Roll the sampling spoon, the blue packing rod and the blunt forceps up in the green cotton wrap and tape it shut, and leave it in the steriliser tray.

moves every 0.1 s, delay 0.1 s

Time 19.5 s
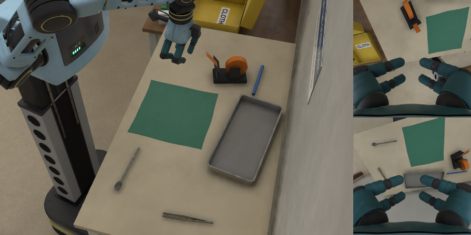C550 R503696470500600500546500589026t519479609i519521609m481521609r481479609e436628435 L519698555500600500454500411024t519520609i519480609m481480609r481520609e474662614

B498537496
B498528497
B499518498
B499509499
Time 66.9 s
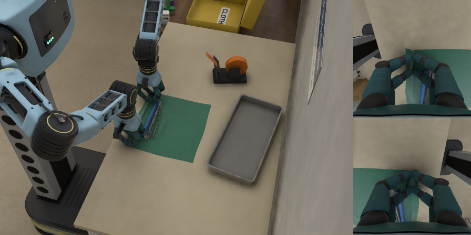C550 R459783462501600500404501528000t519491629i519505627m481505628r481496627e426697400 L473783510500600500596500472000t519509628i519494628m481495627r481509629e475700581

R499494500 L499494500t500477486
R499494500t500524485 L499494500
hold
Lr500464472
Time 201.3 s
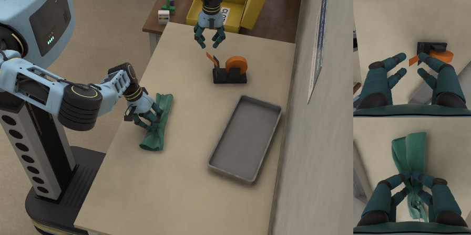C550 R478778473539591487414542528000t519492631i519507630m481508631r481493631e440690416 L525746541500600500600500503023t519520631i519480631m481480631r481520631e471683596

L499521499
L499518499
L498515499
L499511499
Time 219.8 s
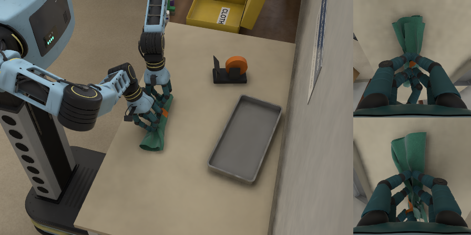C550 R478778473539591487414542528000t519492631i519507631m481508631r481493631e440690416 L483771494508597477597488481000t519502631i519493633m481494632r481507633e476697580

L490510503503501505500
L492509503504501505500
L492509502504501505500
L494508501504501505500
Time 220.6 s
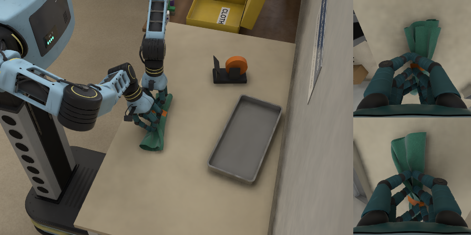C550 R478778473539591487414542528000t519492631i519507631m481508631r481493631e440690416 L478777495497599484598500478000t519502631i519493633m481494632r481507633e476700577

L499505500503501505500
L499504500
hold
hold
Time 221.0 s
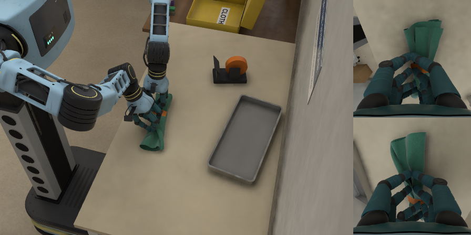C550 R478778473539591487414542528000t519492631i519507631m481508631r481493631e440690416 L478779495491599487597506477000t519502631i519493633m481494632r481507633e476701575

hold
hold
hold
hold
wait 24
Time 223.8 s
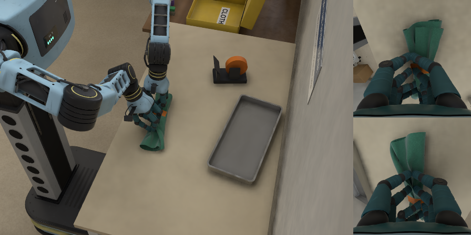C550 R478778473539591487414542528000t519492631i519507631m481508631r481493631e440690416 L478779495490599487597506477000t519502631i519493633m481494632r481507633e476701575

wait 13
L501496500
L504494499
L506493498
L507496498
L505499498
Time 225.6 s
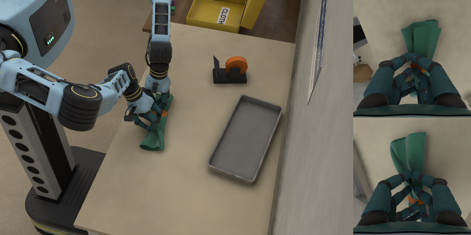C550 R478778473539591487414542528000t519492631i519507631m481508631r481493631e440690416 L480778495490599488597507477000t519502631i519493633m481494632r481507633e476701574

L502502499
L500504500
L498505500
hold
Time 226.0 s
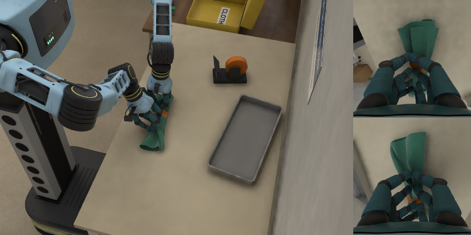C550 R478778473539591487414542528000t519492631i519507631m481508631r481493631e440690416 L481779495490599488597507477000t519502631i519493633m481494632r481507633e476701574

hold
hold
hold
hold
hold
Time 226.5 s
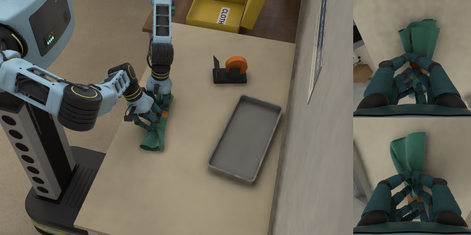C550 R478778473539591487414542528000t519492631i519507631m481508631r481493631e440690416 L481779495490599487597506477000t519502631i519493633m481494632r481507633e476701574

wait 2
L498500501
L496500501t500476483i500538470m500537471r500461469
L495500501t500493494i500518488m500517489r500481488
L495500501t500503499i500503497m500502498r500497497
L495499501t500513500i500491499m500490499r500508498
L495499501t500506500i500496500m500494500r500503499
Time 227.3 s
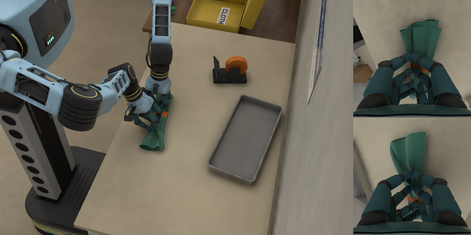C550 R478778473539591487414542528000t519492631i519507631m481508631r481493631e440690416 L480779495490599488597506477000t519505631i519493631m481493631r481508632e476701574

L495499501t500510500i500490500m500487500r500511499
L495499501501500500500t500505500i500494500m500494500r500506500
L494499501502500501500t500506500i500493500m500494500r500506500e501498497
L493499502503500503500t500505500i500495500r500504500e502496495
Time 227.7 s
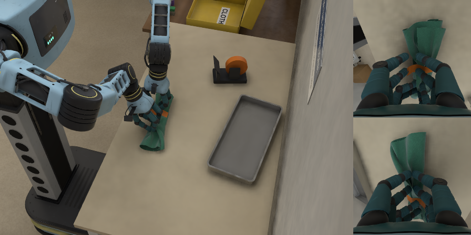C550 R478778473539591487414542528000t519492631i519507631m481508631r481493631e440690416 L478779495490599488597507477014t519515631i519485631m481483631r481516631e476701574

L493500502504501504500r500504500e502497494
L492500502504501504500
L493501502504501504500m500499500r500501500
L493501502504501504500
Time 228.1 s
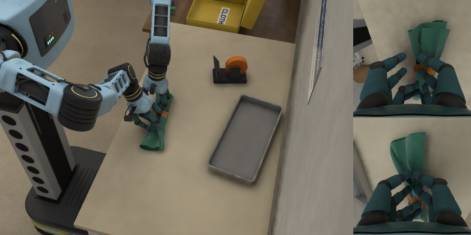C550 R478778473539591487414542528000t519492631i519507631m481508631r481493631e440690416 L476779496487599491597511477024t519520631i519480631m481481631r481520631e477700573

L494501502504500504500
L494501502504500504500
L495502502504500503500
L496503501503500503500
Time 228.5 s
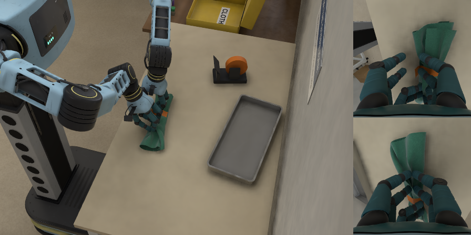C550 R478778473539591487414542528000t519492631i519507631m481508631r481493631e440690416 L475780497483598495596516477024t519520631i519480631m481480631r481521631e477701571

L497504500503500503500
L498504500
L498502500502501502500
L498500501
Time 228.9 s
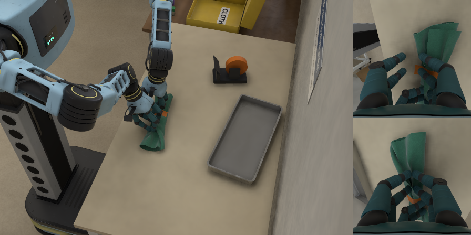C550 R478778473539591487414542528000t519492631i519507631m481508631r481493631e440690416 L474781497479598499595520478024t519520631i519480631m481480631r481521631e477702569

L496496502499500501500
L495491503496500500500
L498486503494500499500
L503484502494500497500
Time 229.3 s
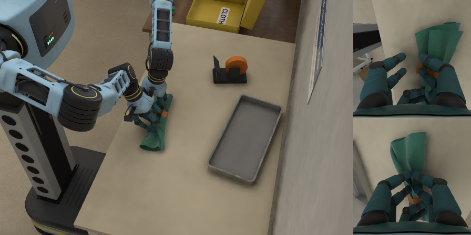C550 R478778473539591487414542528000t519492631i519507631m481508631r481493631e440690416 L473780497478598498595521477024t519520631i519480631m481480631r481520631e477702570

L507483501494499496500
L509483500494499496500
L506487500
L503493500498500498500
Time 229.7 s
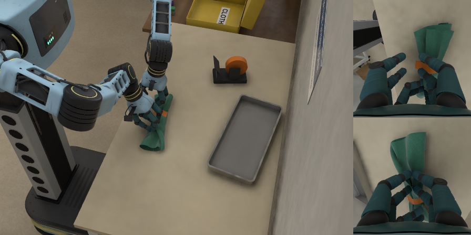C550 R478778473539591487414542528000t519492631i519507631m481508631r481493631e440690416 L475775497482598492596516476024t519520631i519480631m481480631r481520631e477699575

hold
hold
hold
L499499500
hold
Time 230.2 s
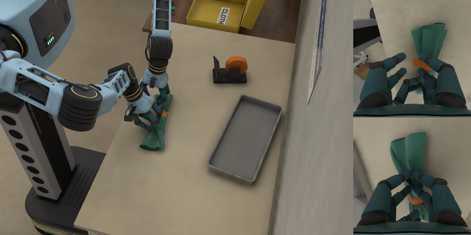C550 R478778473539591487414542528000t519492631i519507631m481508631r481493631e440690416 L476773497483598490596514476024t519520631i519480631m481480631r481520631e476698576

hold
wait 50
Rt500511495i500482491m500481490r500519490 L507497511498499498500t500508500i500491500m500491500r500508500
R499499500t500506497i500489494m500488494r500512494 L515494521497499497500t500518500i500482500m500482500r500518500
R499497500t500499499i500500498m500499498r500501498 L521491530496499495500r500516500
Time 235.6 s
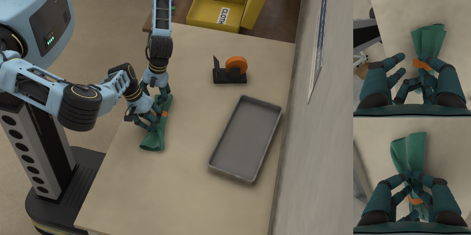C550 R478778473539591487414542528000t519492631i519507631m481508631r481493631e440690416 L478773500485598489596512477040t519528631i519473631m481473631r481527631e476698579

R500495501500499501500t500494500i500507500m500506500r500493500 L523490534496499495500
R503491501500497505500t500491501i500510501m500509500r500490500 L524489535495499495500
R507488502501495510500e502486501 L525489535496499495500
R510485503502494514500t500494500i500507500m500507500r500493500 L525489534496499495500
